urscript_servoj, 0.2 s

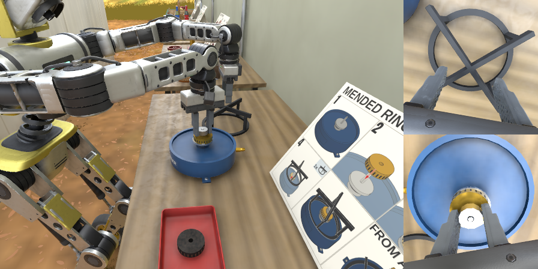R joints 95 2 -91 62 -86 92 113, 511 21 102, 0 0 -100, -81 -59 0, 30. L joints 100 37 -97 70 -82 92 -131, 550 252 119, 0 0 -100, -30 95 0, 64. Torso joints 322. Base. Camera 644 -583 458, -19 84 -51, 98 22 -1
servoj([1.6532, 0.0435, -1.5818, 1.0749, -1.4923, 1.6077, 1.9705]) # right
rq_move(185) # right
servoj([1.7475, 0.6530, -1.6998, 1.2146, -1.4312, 1.6004, -2.2783]) # left
rq_move(107) # left
set_torso([0.322])
set_base([0.000, 0.000, 0.0000])

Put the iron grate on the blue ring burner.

servoj([1.6543, 0.0391, -1.5830, 1.0682, -1.4903, 1.6131, 1.9815]) # right
rq_move(138) # right
servoj([1.7046, 0.6584, -1.7092, 1.2277, -1.4514, 1.5552, -2.2715]) # left
rq_move(125) # left
set_base([0.000, 0.000, -0.0001])
